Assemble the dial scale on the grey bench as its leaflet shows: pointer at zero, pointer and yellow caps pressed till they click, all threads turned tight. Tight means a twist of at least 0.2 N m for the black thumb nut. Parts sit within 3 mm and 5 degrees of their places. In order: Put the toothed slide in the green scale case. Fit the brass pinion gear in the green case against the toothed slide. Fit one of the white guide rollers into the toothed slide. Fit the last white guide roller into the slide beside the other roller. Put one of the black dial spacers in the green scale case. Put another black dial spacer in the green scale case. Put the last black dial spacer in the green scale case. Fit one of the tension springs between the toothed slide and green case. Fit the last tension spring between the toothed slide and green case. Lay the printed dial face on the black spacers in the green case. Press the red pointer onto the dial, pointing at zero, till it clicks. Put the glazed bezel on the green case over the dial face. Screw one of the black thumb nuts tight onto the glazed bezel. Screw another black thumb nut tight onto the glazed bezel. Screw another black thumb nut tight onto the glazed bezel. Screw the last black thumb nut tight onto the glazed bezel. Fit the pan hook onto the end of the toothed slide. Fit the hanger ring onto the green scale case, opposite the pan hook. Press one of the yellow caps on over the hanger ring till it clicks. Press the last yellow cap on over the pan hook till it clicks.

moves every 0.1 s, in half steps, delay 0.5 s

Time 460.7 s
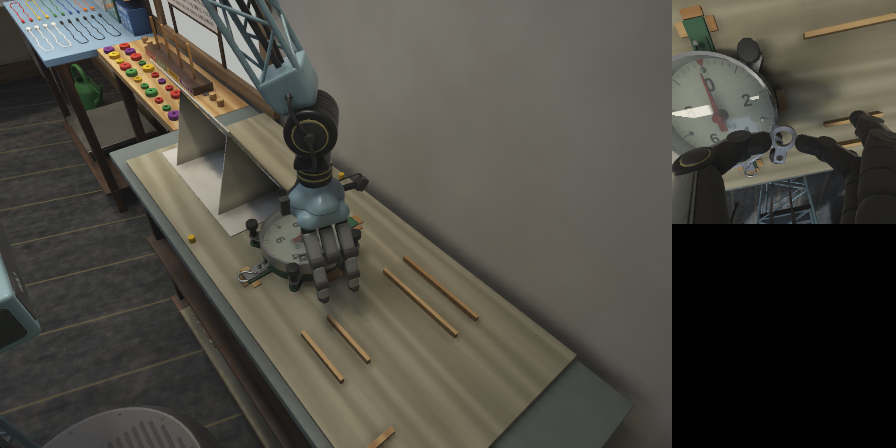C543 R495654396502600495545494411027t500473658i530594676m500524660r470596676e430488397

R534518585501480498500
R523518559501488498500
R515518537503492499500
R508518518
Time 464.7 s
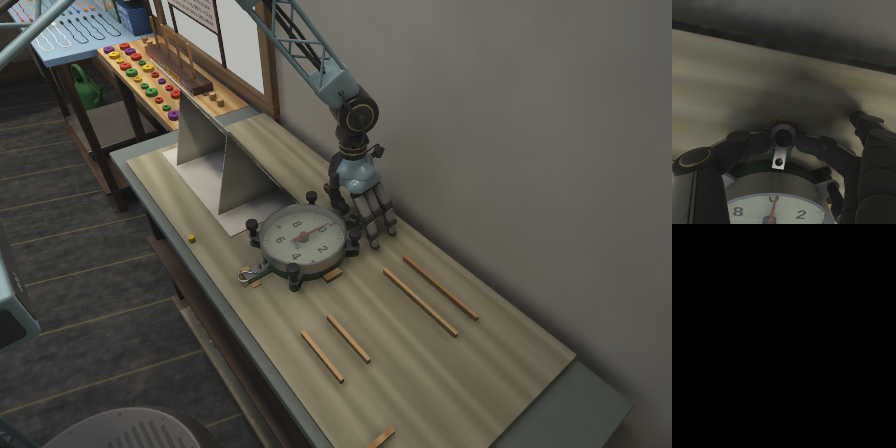C543 R511672437504600496571495430028t500472658i530594676m500524660r470595676e437515415

Ri500514490r500512491
Ri500509492r500511491
Ri500506495
Ri500503497
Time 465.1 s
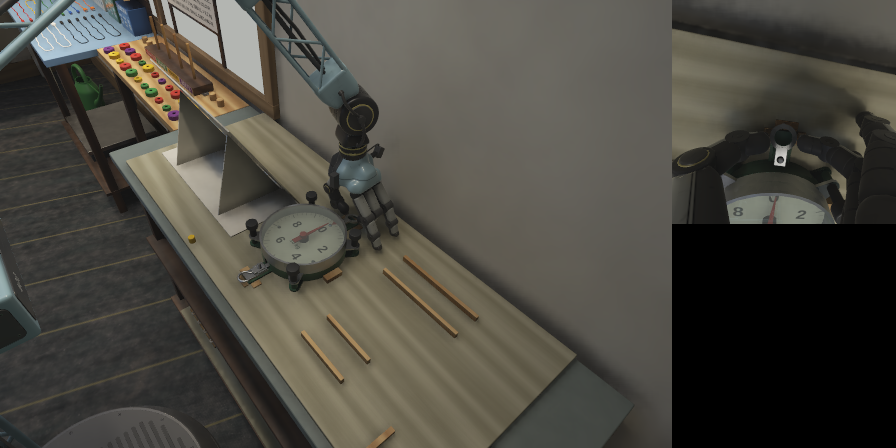C543 R511672437504600496571495430032t500471658i530609669m500527660r470609669e437515415

R501496498t500504500m500496500r500503498
R499486497497502503500t500505500m500495500
R497484497493504506500t500505500m500495500
R494490498490506509500t500504500m500495500
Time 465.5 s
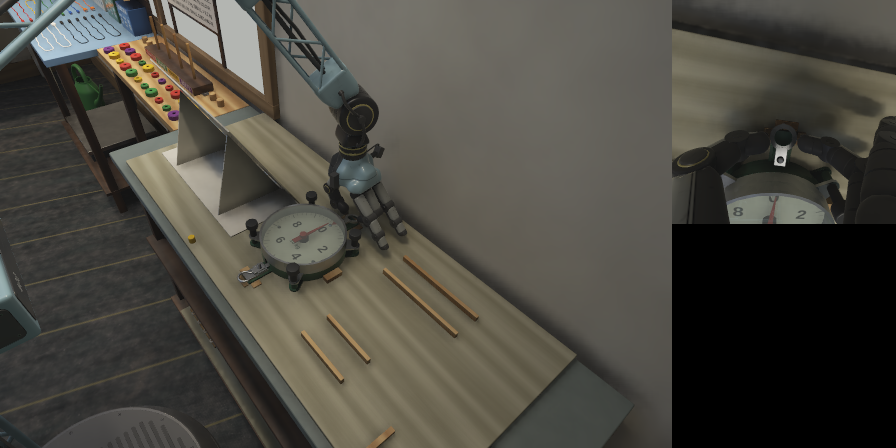C543 R511672437504600496571495430033t500471658i530621660m500527660r470622659e437515415

R493498495489508511500m500495500
R494498493488506512500t500503500m500495500
R496496494488506512500t500503500m500495500
R496498494486506512500t500504500m500495500
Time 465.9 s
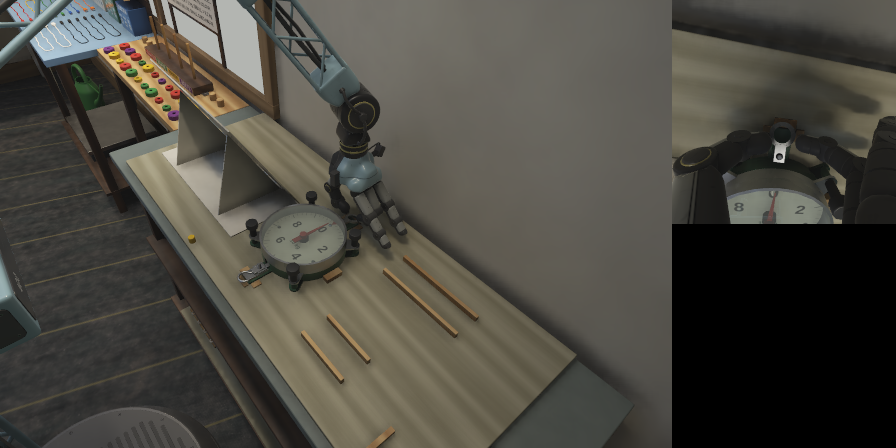C543 R511670436502600494570494429025t500474658i530621660m500523660r470624658e436515415

R495498496487506510500t500504500m500495500
R495498496490504509500t500504500m500495500
R497500497495504507500t500504500m500495500
R499500497498502504500t500505500m500495500
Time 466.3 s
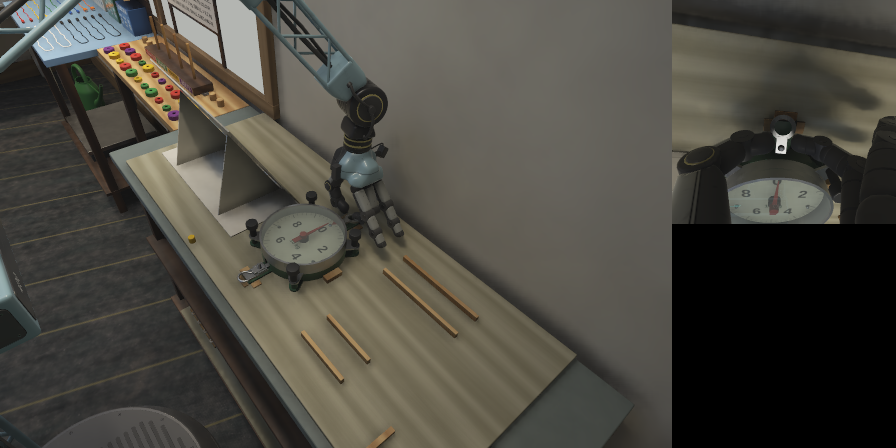C543 R509669435493599486567494426016t500477658i530621660m500517660r470623658e436519418

Rt500505499m500495500
Rt500505499
Rt500505499
Rt500505500
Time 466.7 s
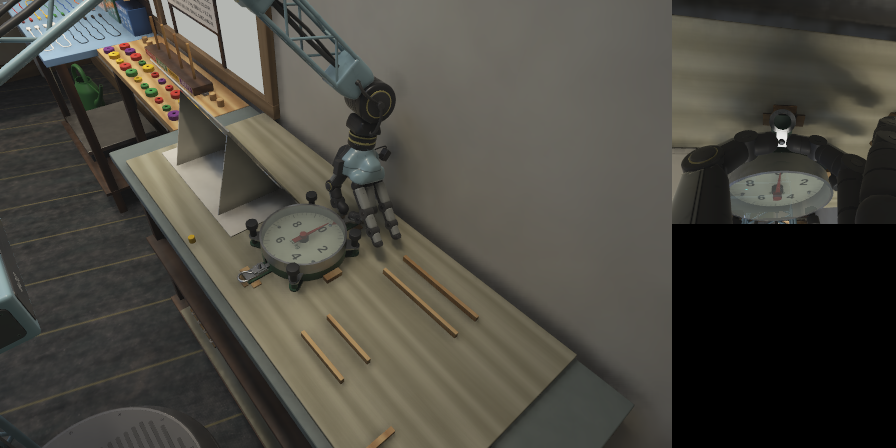C543 R508669434487597480565493424006t500481658i530621660m500511660r470623658e437524420

Rt500505500
R500504500t500501499i500503497m500497498r500501499
R500514500t500501498i500499500m500495497r500498502
R500520500t500501498i500498502r500496503
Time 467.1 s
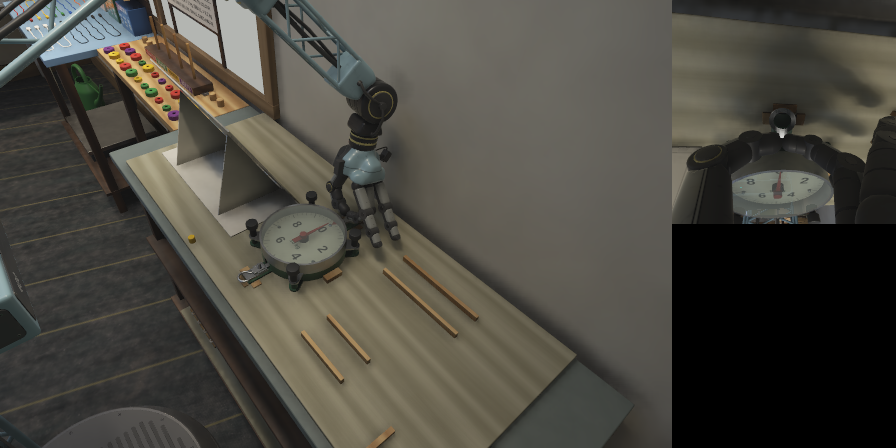C543 R508669434486597479564493424000t500486658i530621660m500507660r470623658e437524420

R498518499i500498501m500496498r500496504
R498512499i500500499r500497503
R498508499t500508495i500501499m500487492
R500496500t500506496m500489493r500501499
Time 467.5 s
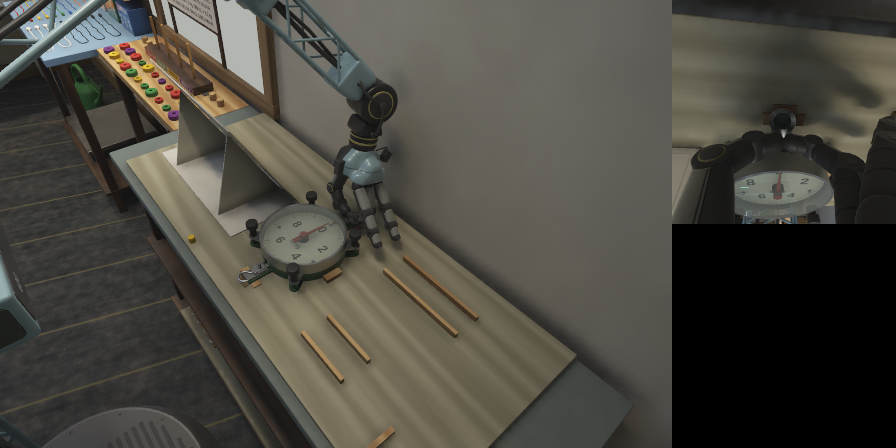C543 R508670434486597480565493424000t500488658i530620661m500508660r470623659e438525420

R500484500t500498498i500503498m500500497r500504497
R500476500t500490500i500505496m500512500r500508493
R500476500t500487501i500511490m500516501r500508493
R500484500i500510492
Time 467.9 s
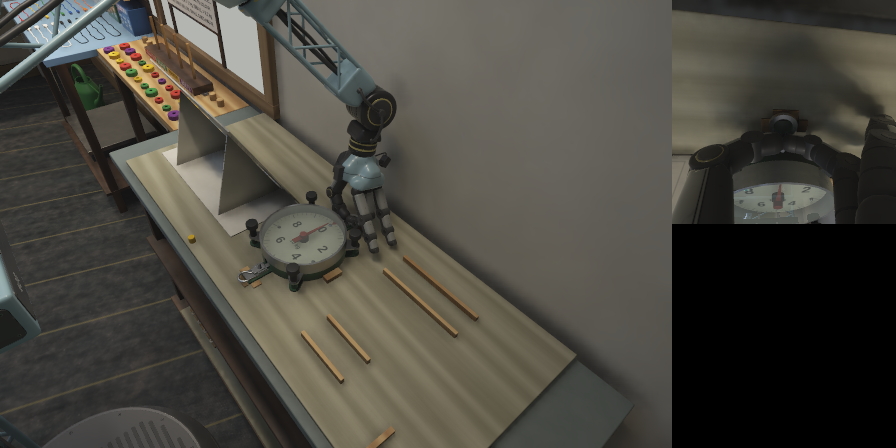C543 R508673434486597479565493424000t500488657i530614666m500507660r470618663e438526420

R500492500i500509492
Ri500505496
Ri500502498
hold
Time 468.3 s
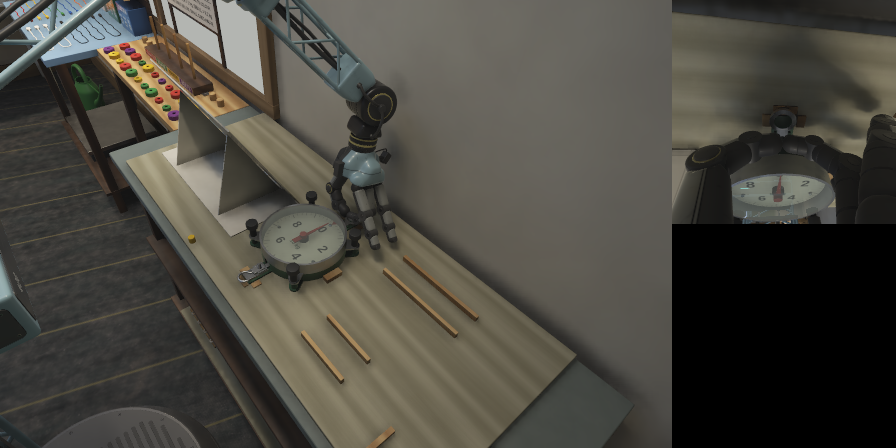C543 R508669434486597480565493424009t500482657i530616664m500515659r470622659e437524419

hold
Ri500503497
hold
hold
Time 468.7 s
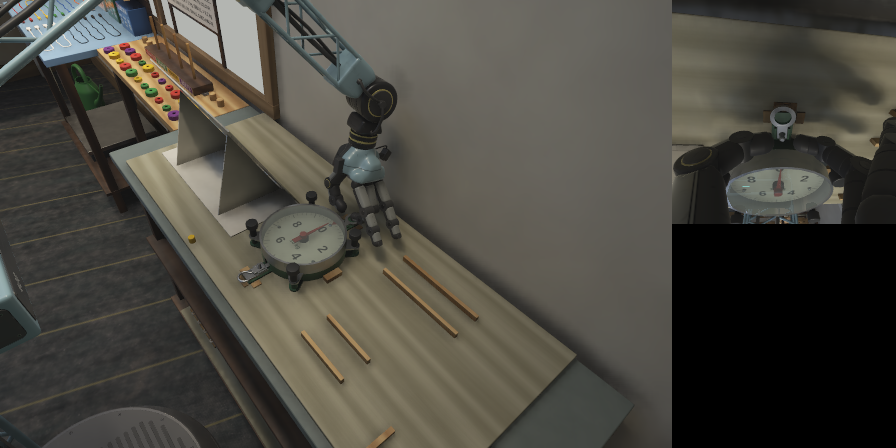C543 R508668434486597480565493424023t500475658i530625657m500522660r470624657e437523419

hold
R498494499504498495500t500501500
R494488498510496487500
R489484495517494479500
R486484492523492471500
R486486492526490468500
R482484490529488467500
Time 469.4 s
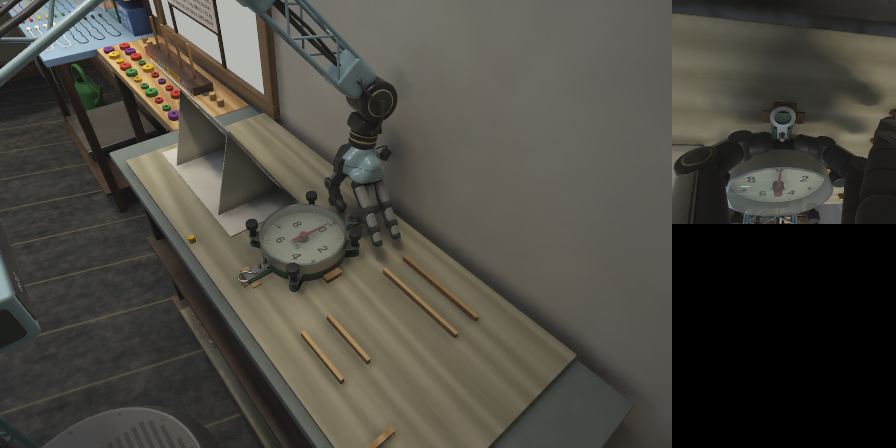C543 R508668434486597480565493424024t500475658i530622659m500522660r470624657e437522419

R474474485526482474500e503418430
R465462479521472481500e514420415
R454450475514462486500
R440436467508448492500
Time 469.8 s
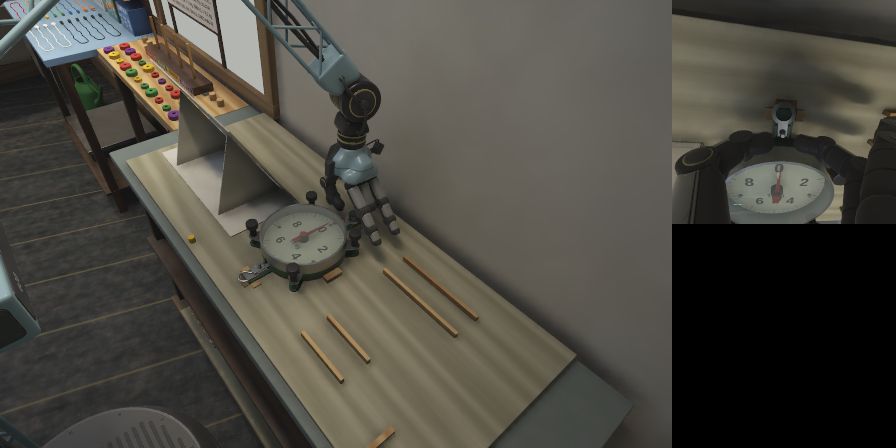C543 R506666433503600493567492426023t500476658i530622659m500522660r470624657e431507414

R427422461503436499500
R419416460501430503500
R417416459501426503500
R416416457498424504500
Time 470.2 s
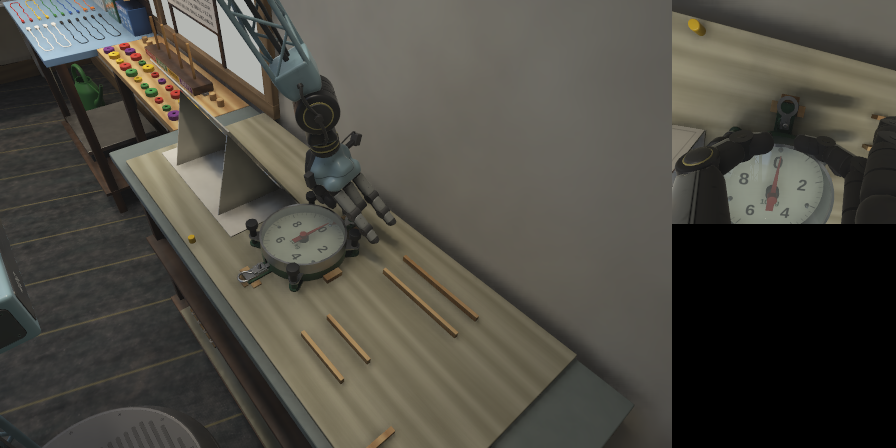C543 R502661431519598510575492435023t500476658i530622659m500522660r470624657e432494402

R414412458498424504500
R412412461498422504500
R412412466498420504500
R409412480498416504500
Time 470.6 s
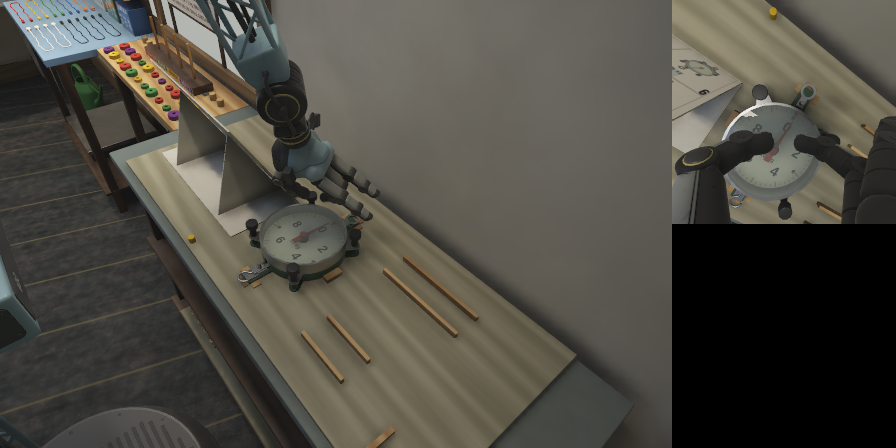C543 R485644423515596522597490478023t500476658i530622659m500522660r470624657e432473370

R406412498498412504500
R405420510498410506500
R406434517498410506500
R407456520498410506500
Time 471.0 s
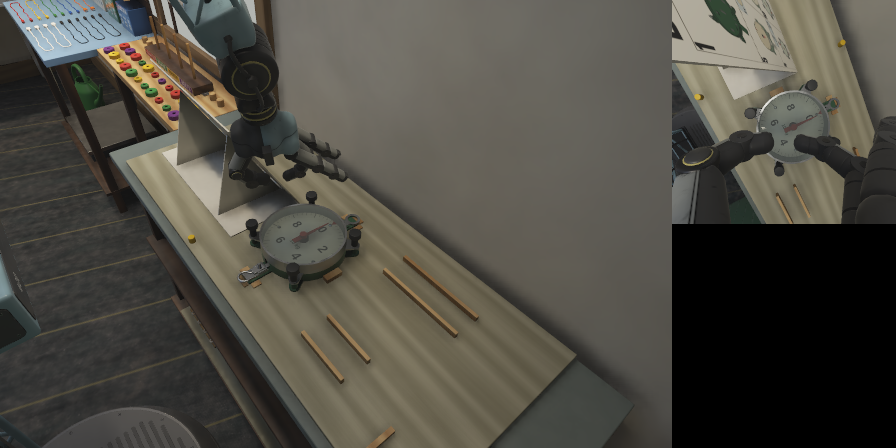C543 R467625414502597526594489533023t500476658i530622659m500522660r470624657e420460349

R407482520498410504500
R414526519498418504500
R428568518498432504500
R453604513498454504500
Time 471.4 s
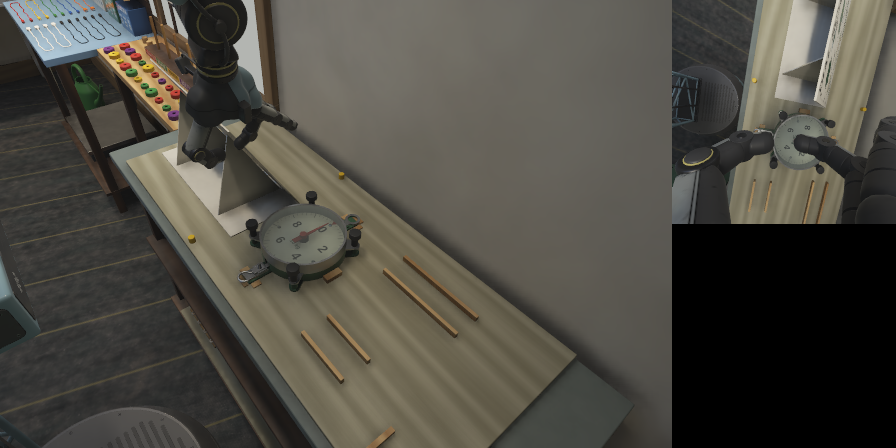C543 R447608414487597521556490582023t500476658i530622659m500522660r470624657e406453341

R474622506499474502500
R486634503497488501500r500495505
R488648504488490502500r500490510
R490638509491490501500
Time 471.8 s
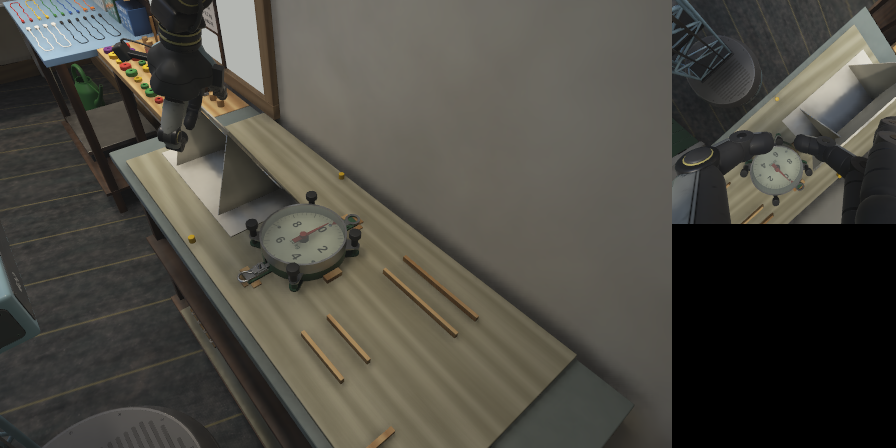C543 R428608417477597508498491600023t500476658i530622659m500522660r470624657e411455346

R487626499494490498500r500498502
R489612500499492497500
R494596504499492497500
R497568501
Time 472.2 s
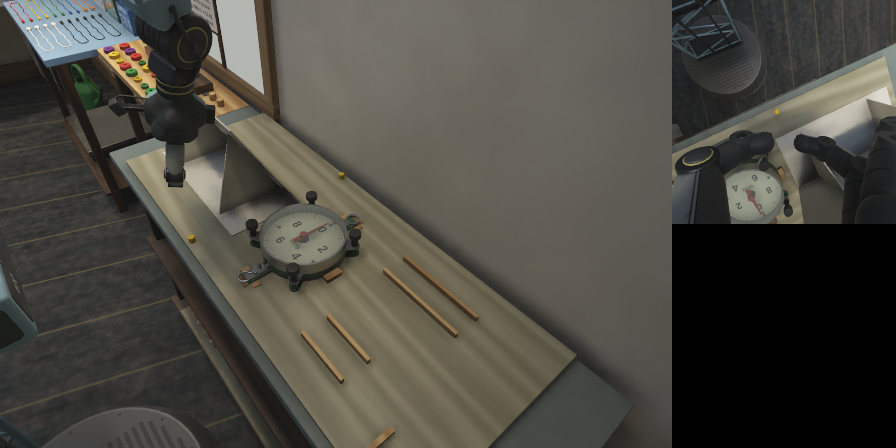C543 R422634419474596506479489597023t500476658i530622659m500522660r470627655e432469360

R496544498499498497500
R498530499501498498500
R498524499
R500514500
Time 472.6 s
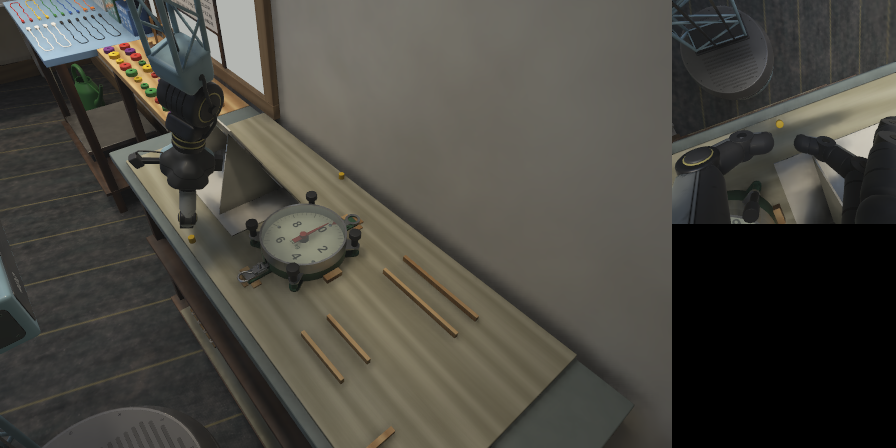C543 R420659419474596501472491595023t500476658i530622659m500522660r470625657e444486379

R500504500500500500500
hold
hold
hold
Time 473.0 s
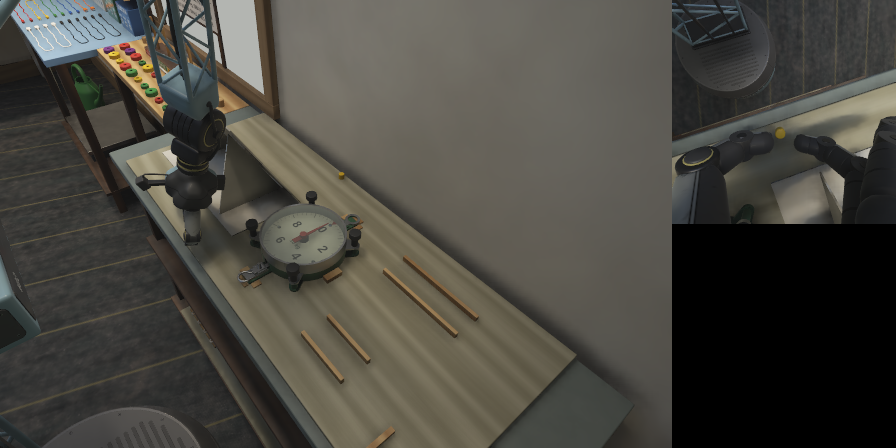C543 R419669419474597500469492595023t500476658i530622659m500522660r470625657e446492385

R501508498
R503516499
R503518499
R502514501
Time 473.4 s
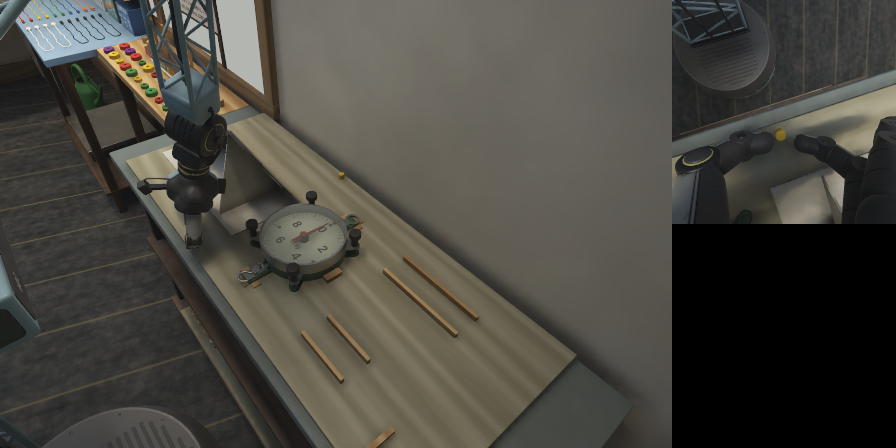C543 R419670419474597500469492595023t500476658i530622659m500522660r470625657e446492385

R500508500
R500504500
hold
Rt500502500i500503498m500498500
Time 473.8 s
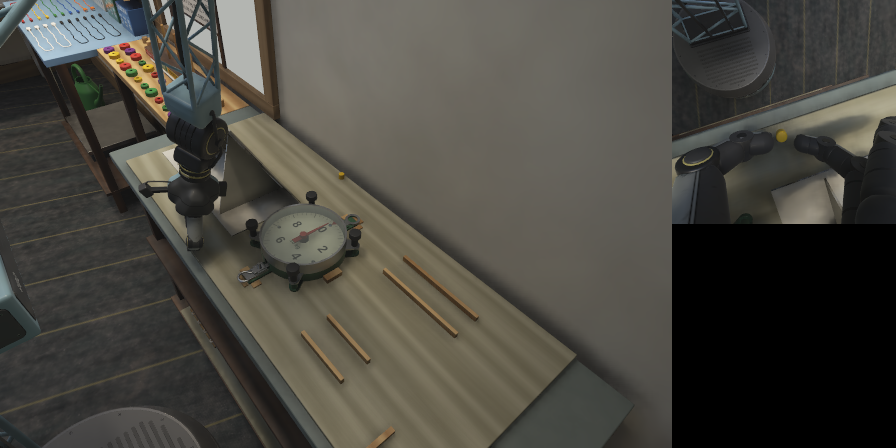C543 R419672419474597500469492595023t500476658i530622659m500522660r470625657e448495386

Rt500505500m500495500
Rm500495500
Rt500504500m500495500
Rt500503500m500495500
Rt500503500m500495500
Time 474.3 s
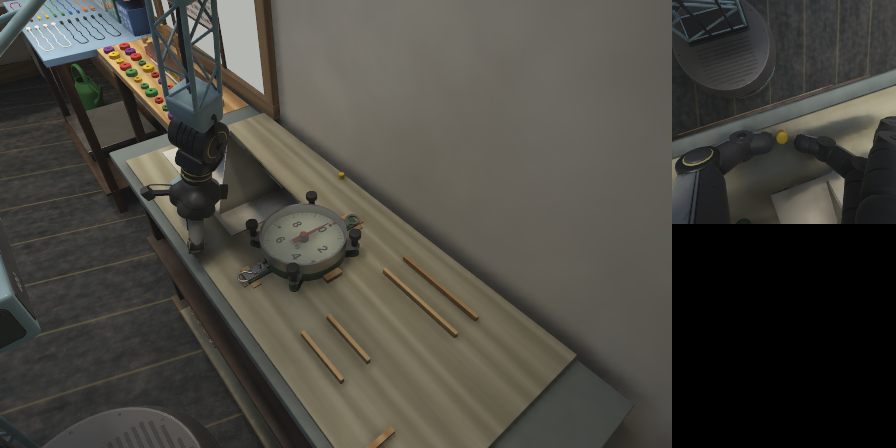C543 R419673419474597500469492595023t500476658i530622659m500522660r470625657e448496387

Rt500503500m500495500
Rt500504500m500495500
Rt500501499i500499501m500496498
Rt500502498i500496503m500495497r500496503
